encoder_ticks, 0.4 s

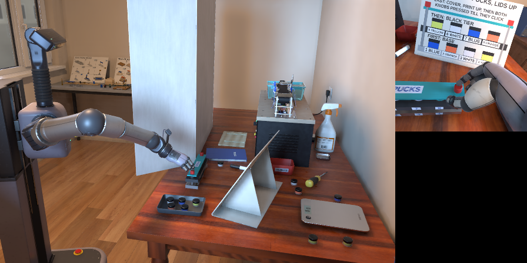R joints 117 38 46 100 46 47 -32, 631 -122 89, 44 42 -79, 69 -72 1, 15, tips 13 20 105, 13 59 106, 5 36 62, -8 34 55. Torso joints 644. Base. Camera 502 -1403 676, 12 94 -32, 99 -12 1
3376,2475,2569,3188,2571,2587,1683,15,13,20,105,13,59,106,5,36,62,-8,34,55,644,0,0,2048

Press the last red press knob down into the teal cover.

3354,2470,2566,3184,2547,2584,1704,14,13,20,105,13,57,106,6,36,62,-8,34,55,644,0,0,2048
